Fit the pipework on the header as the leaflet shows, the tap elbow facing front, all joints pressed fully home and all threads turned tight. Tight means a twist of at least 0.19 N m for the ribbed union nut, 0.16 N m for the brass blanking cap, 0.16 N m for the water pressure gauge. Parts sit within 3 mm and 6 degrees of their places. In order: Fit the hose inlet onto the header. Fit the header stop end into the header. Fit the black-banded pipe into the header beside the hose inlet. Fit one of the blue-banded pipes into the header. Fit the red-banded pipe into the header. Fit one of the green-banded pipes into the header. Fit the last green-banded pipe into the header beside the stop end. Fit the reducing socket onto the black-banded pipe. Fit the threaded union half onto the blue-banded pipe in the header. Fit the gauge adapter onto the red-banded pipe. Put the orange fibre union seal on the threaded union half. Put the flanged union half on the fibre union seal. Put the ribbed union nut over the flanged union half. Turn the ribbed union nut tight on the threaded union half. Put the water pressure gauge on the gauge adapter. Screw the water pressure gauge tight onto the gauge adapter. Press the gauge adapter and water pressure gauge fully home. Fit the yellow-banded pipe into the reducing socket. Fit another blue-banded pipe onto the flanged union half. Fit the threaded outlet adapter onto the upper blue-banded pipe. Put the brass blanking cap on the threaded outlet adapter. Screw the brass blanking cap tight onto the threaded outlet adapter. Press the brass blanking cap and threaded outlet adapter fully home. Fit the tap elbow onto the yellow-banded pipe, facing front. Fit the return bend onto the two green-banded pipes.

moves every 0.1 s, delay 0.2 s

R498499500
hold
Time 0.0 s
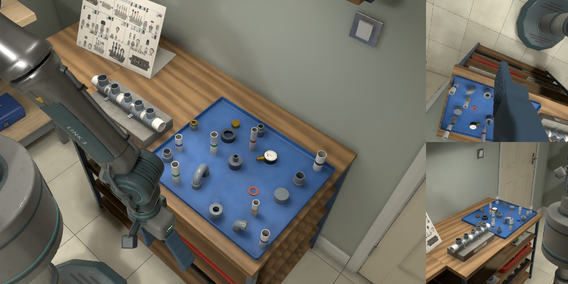C551 R469716350499600500419499559090e413576368

R498498500
Re499502500
Re497504501
hold
Re495506501
Re494507502
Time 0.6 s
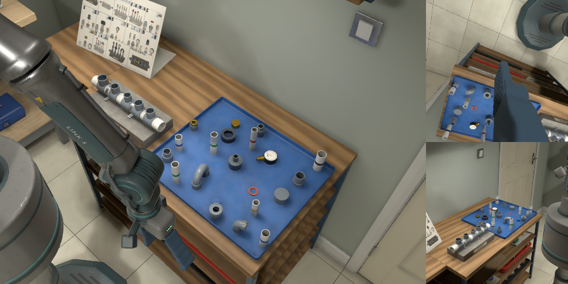C551 R469716351499600500419499559090e412577369

Re493509502
Re493508502
Re492509502
R499498500e491510503
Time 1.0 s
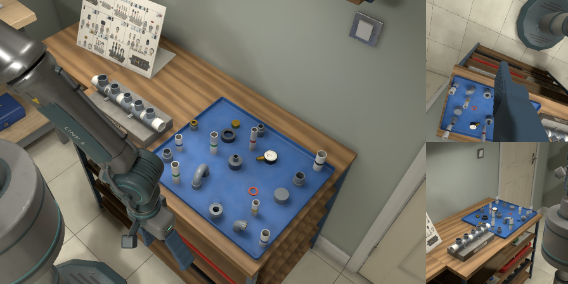C551 R469716350499600500419499559090e409580370

Re491511503
Re490512503
Re489514503
Re489515503
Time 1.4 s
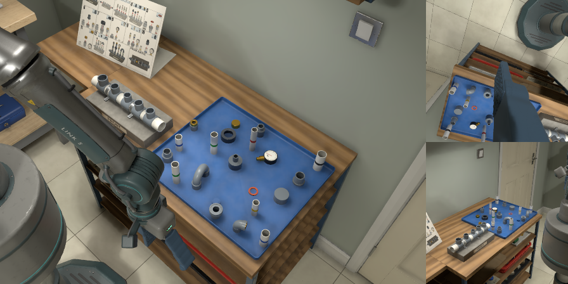C551 R469716351499600500419499559090e405584371

Re488516503
Re488516503
Re488517503
Re489517503
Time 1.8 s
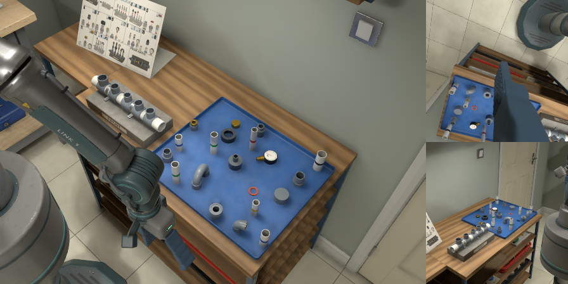C551 R469716350499600500419499559090e400590373

Re489518503
Re489518503
Re490519503
Re490519503
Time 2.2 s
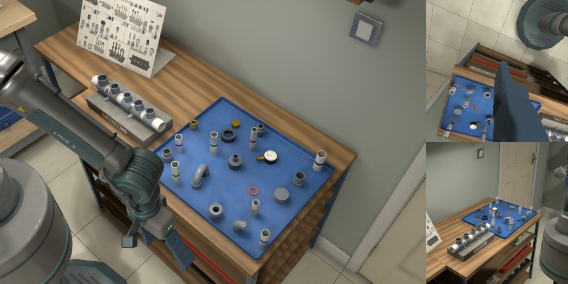C551 R469716350499600500419499559090e395597374

Re490519503
Re491519503
Re491519503
Re492520502
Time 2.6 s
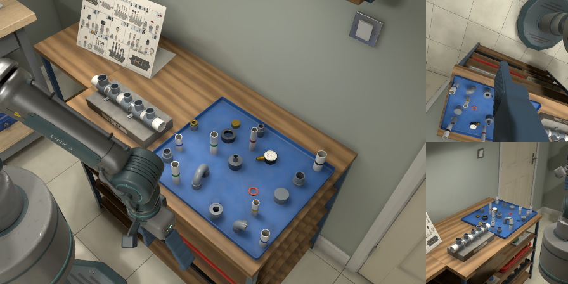C551 R469716350499600500419499559090e392602375

Re492520502
Re493520502
Re493520502
Re493520502
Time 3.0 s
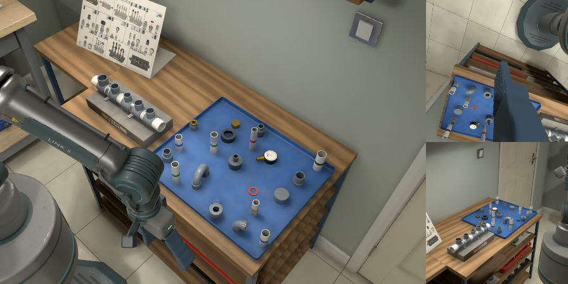C551 R469716350499600500420500559090e387612377

Re494520502
Re494520502
Re495521502
Re495521502
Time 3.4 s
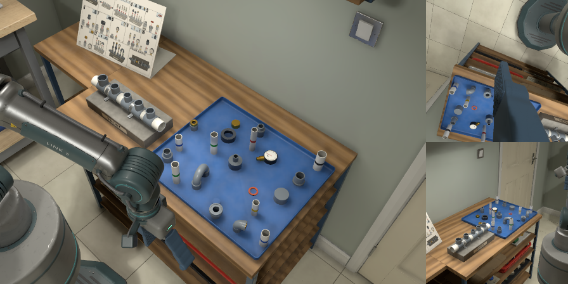C551 R469716350499600500420500559090e384620378

Re495521501
Re496521501
Re496521501
Re497518501
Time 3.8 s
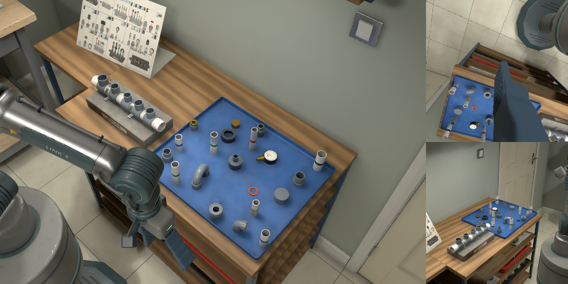C551 R469715350499600500420499559090e382626378

R498499500e498515501
Re499513500
R498500500e499512500
Re500511500
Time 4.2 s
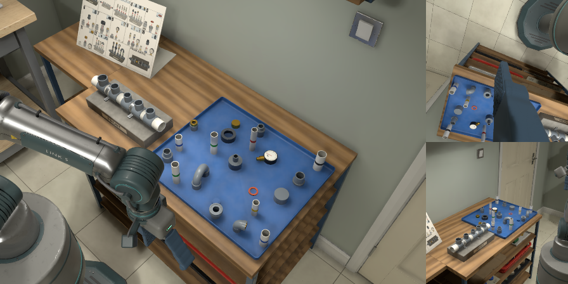C551 R469715350499600500420500559090e380634379

hold
Re500507500
R499500500
hold
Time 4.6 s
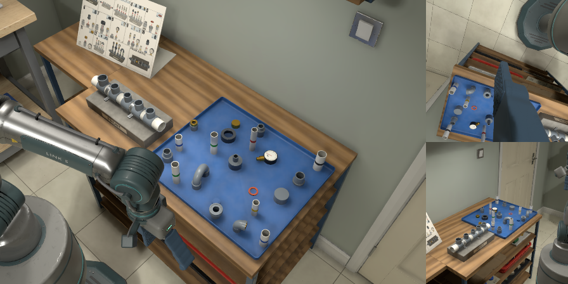C551 R469715350499600500420499559090e380638379

Re500503500
hold
hold
hold
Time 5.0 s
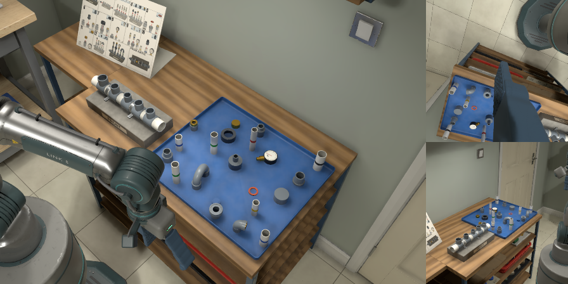C551 R469716350499600500420499559090e380639379

hold
R502504507502498500497
R506509515504495499490
R512518528506492499500
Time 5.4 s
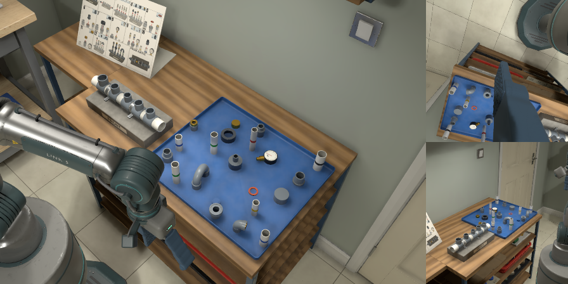C551 R469716351499600500419499559090e380639379

R516524538508489499493
R520529545509488499500
R521530546510488498495
R521529546510488498500
